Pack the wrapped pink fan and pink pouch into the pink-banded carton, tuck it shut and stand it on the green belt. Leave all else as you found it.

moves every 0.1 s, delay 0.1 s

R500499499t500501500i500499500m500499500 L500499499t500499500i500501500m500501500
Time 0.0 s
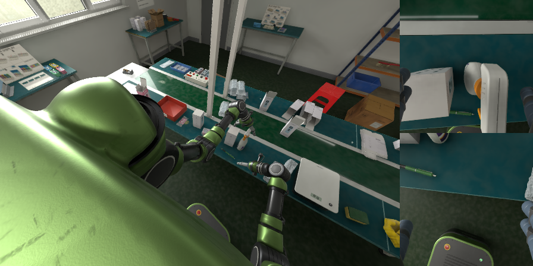C555 R579705325506594533593507463126t500425646i512574647m488574647e556655221 L580691391521596518576496435126t500575645i512426647m488426647e502639323

R501499497500501500500t500509500i500491500m500491500 L498496499t500491500i500509500m500509500
R503499495500503500500t500512500i500488500m500488500 L497491501t500488500i500512500m500512500
R507499489500507501500t500511500i500489500m500489500 L491481503t500489500i500511500m500511500
R511499483500512501500t500510499i500490499m500490499 L485470506t500489500i500511500m500511500
R516499476500517502500t500511500i500489500m500489500 L475463508501500500500t500489500i500511500m500511500
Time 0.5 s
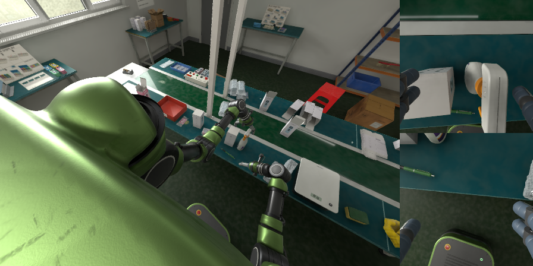C555 R580705324507594533592507461109t500436646i512562647m488562647e556655220 L579689391521596518576495435109t500564646i512437647m488437647e502639323

R519499470500521502500t500511500i500489500m500489500 L465461508502500499500t500492500i500505500m500505500
R522499467499523502500t500504500i500499500m500499500 L455468504504499497500t500493500i500505500m500505500
R523499466499524502500t500508500i500494500m500494500 L447480499507498495500t500498500
R524498466499524502500t500503500i500497500m500497500 L441497491511498493500t500493500i500506500m500506500
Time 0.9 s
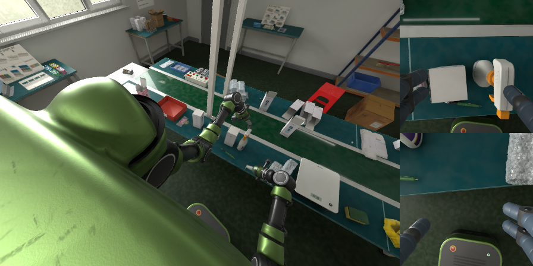C555 R586705316511595530582509443086t500448646i512551647m488551647e553657212 L570677394522596519576496435090t500554646i512446647m488446647e498641323

R523499466500525502500t500504500i500496500m500496500 L438510485515497491500t500482499i500514500m500514500
R524499466500525502500t500504500i500497500m500497500 L436520480517497489500t500496500i500503500m500503500
R523499466499525502500t500514499i500490500m500490500 L436524477519497488500t500505500i500498500m500498500
R524498466499524502500t500501500i500498500m500498500 L436526476519497488500t500510500
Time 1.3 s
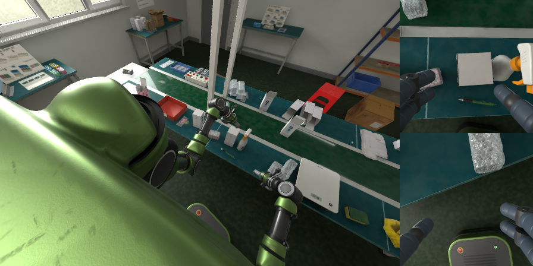C555 R593705306516595526566510425080t500451646i512549647m488549647e549658204 L554677392529591531577497437070t500543646i512455647m488455647e484651309

R524499466499524502500 L436526476520496488500
R524499466499525502500 L436527477519496488500
R524499466499525502500 L436527477520496488500
R524499466499525502500 L436527478520496488500
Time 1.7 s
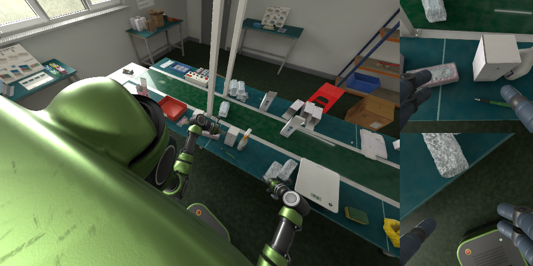C555 R602705295520596520540511409074t500454646i512545647m488545647e546658199 L531687385540576552580499439083t500551646i512451647m488451647e471657285

R524499466499524502500 L436527478520496488500
R524499466499524502500 L436527478520496488500
R524499466499525502500 L436528478520496488500
R524499467499525502500 L436528478520496488500
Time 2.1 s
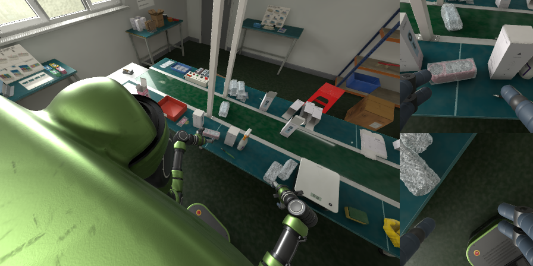C555 R610704284522597513514511402075t500453646i512546647m488546647e542657195 L511695379547557567582500442083t500551646i512451647m488450647e469657266

R524499467499525502500 L436528478520496488500
R524499467499524502500 L439526479519496488500
R524498467499524502500 L444524481517496489500
R524499466499524502500 L455519485514497491500
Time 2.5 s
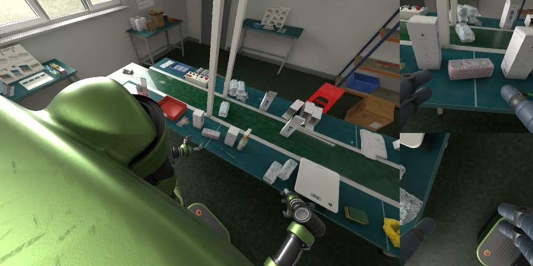C555 R617704273522597507486510401075t500453646i512546647m488546647e539657194 L491704373551534579584501446083t500551646i512450647m488450647e475656262

R524499466499525502500 L466514489510498493500
R523499468499524501500 L479508493506499496500
R521499470499522501500
R517499476499517501500
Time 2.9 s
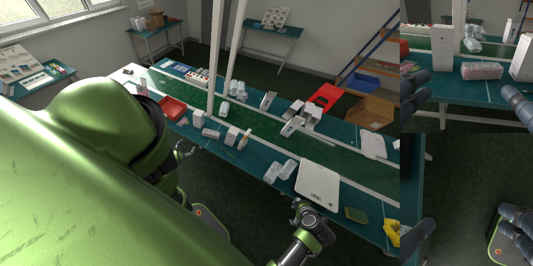C555 R625704263520598500460508409075t500453646i512546647m488546647e538657194 L478708369551518584586500448083t500551646i512450647m488450647e477657268

R513499482499513501500
R508499488
R504499494500504500500
hold
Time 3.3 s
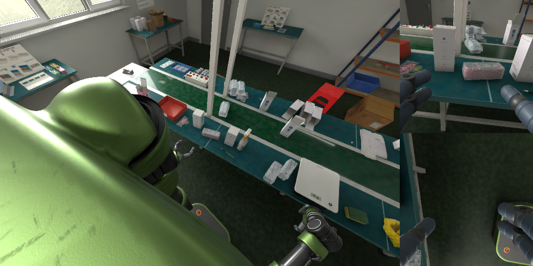C555 R630704256518598497445507416075t500453646i512546647m488546647e539657195 L477709369551518584586500449083t500551646i512450647m488450647e476657269

L499500499
hold
R499500499
hold
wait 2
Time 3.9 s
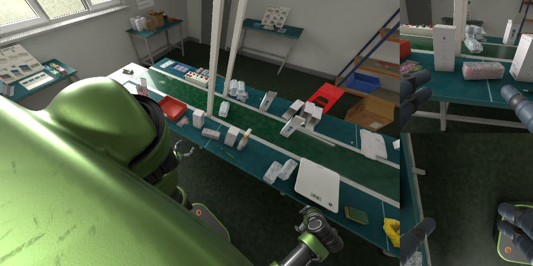C555 R630704255518598496444507417075t500453646i512546647m488546647e538657195 L477709368551518584586500448083t500551646i512450647m488450647e476657269

R499499498 L499499499
hold
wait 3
B500502500
B501506501
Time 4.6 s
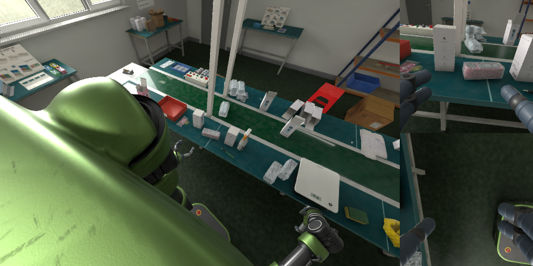C555 R630704255518598496444507417075t500453646i512546647m488546647e538657195 L477709368551518584586500448083t500551646i512450647m488450647e476657269

B502513502
B502519503
B503526504
B504532505
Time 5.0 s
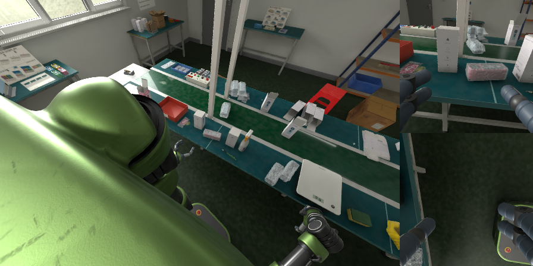C555 R630704256518598497444508417075t500453646i512546647m488546647e537657196 L477708369551518584586500449083t500551646i512450647m488450647e475657270

R498499501 B505539505
B505544506
B506549507
B506553508
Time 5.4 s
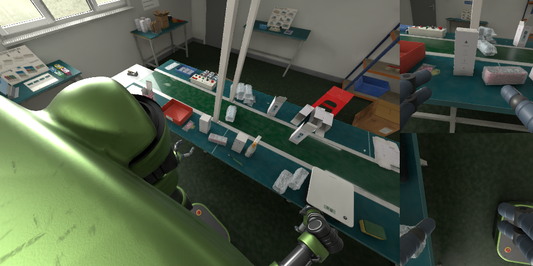C555 R630704255518598497445507417075t500453646i512546647m488546647e538657196 L477709369551518584586500449083t500551646i512450647m488450647e476657269

B507557508
B507561509
B508565510
B508568510
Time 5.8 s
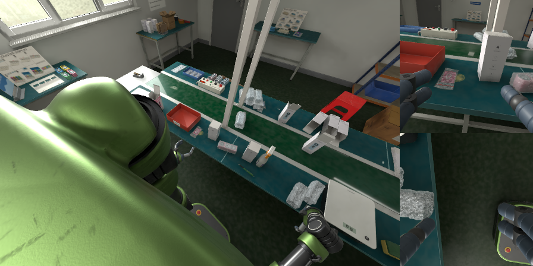C555 R630704255518598497444507417075t500453646i512546647m488546647e538657196 L477709369551518584586500448083t500551646i512450647m488450647e476657269

B508570510
B508572510
B508573511
B509574511
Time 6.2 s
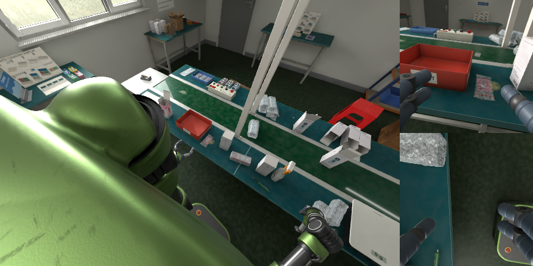C555 R630704255518598496444507417075t500453646i512546647m488546647e538657195 L477709368551518584586500448083t500551646i512450647m488450647e476657269

B509573511
B509573510
B508571510
L500499499501500500500 B508570510
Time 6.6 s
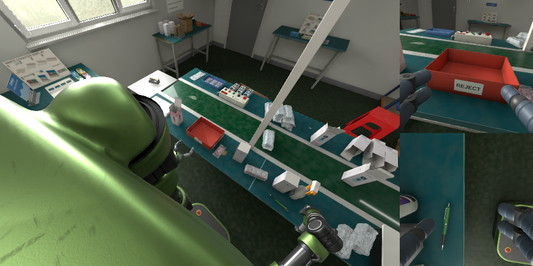C555 R630704255518598496444507417075t500453646i512546647m488546647e538657195 L477709368551518584586500448083t500551646i512450647m488450647e476657268

B508567510
B507564509
B507560509
B506556508
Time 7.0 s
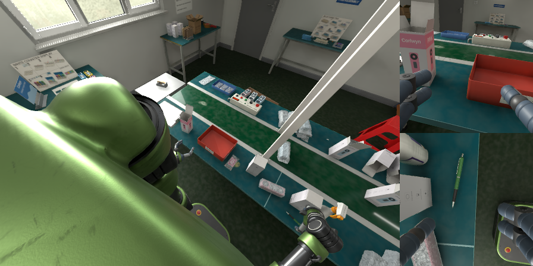C555 R630704255519598496444507417075t500453646i512546647m488546647e539657195 L477709368551517584586500448083t500551646i512450647m488450647e477657268

B506551508
B505546507
B505541506
B505536505
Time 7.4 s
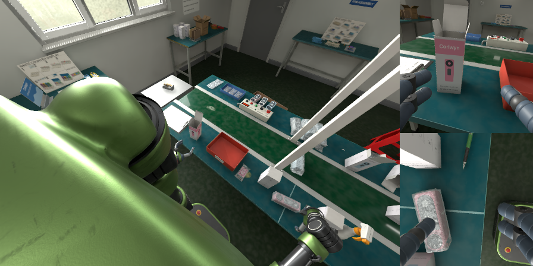C555 R630704255519598496444507417075t500453646i512546647m488546647e539657195 L477709368551517584586500448083t500551646i512450647m488450647e477657268

B504530504
B503523504
B502517503
B501510502
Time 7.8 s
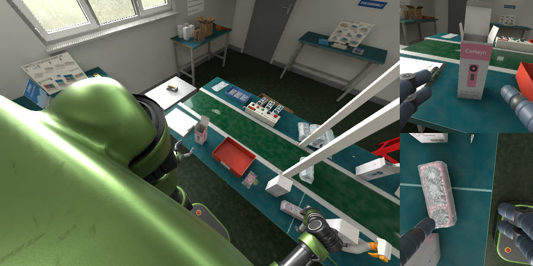C555 R630704255519598496444507417075t500453646i512546647m488546647e539657194 L477709368551517584586500448083t500551646i512450647m488450647e477657268

hold
hold
hold
hold
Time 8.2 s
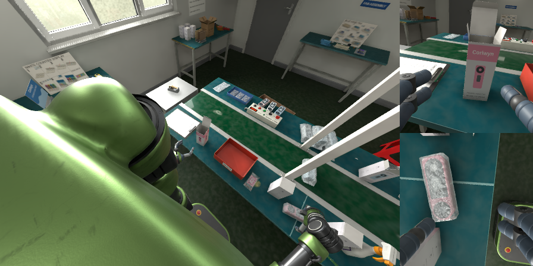C555 R630704255519598496444507417075t500453646i512546647m488546647e539657195 L477709368551517584586500448083t500551646i512450647m488450647e477657268

hold
hold
R499500500 L499501500
R499505499e500506500 L500505499e500506500
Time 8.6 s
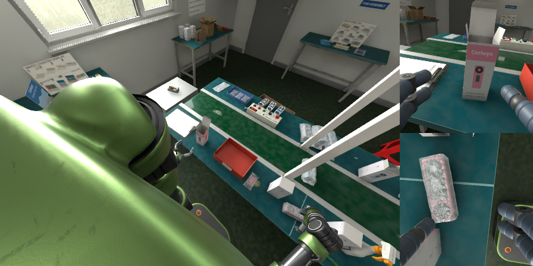C555 R630704255518598496444507417075t500453646i512546647m488546647e538657195 L477709368551517584586500448083t500551646i512450647m488450647e476657269

R500513499e500514500 L500513499e500514500
R500520499e500521500 L500519499e500521500
R500521499e500522500 L500520499e500522500
R500515499e500516500 L499515500e500516500
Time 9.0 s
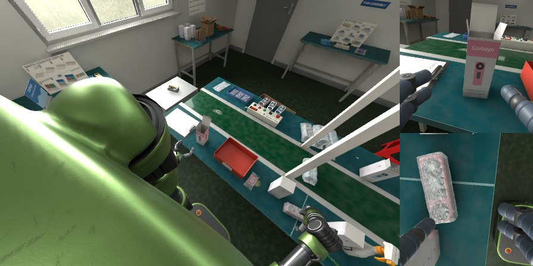C555 R630704255518598496444507417075t500453646i512546647m488546647e538657195 L477709369551517584586500448083t500551646i512450647m488450647e476657269

L499508499
hold
hold
hold
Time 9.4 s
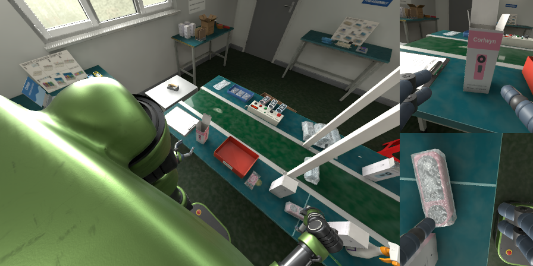C555 R630704255518598496444507417075t500453646i512546647m488546647e538657195 L477709368551517584586500448083t500551646i512450647m488450647e476657269

hold
R501500503500500499500 L503501502
R504500507500499497500 L507503505
R508502515499498494500 L514505511500501500500
R512504521498497492500 L521508516
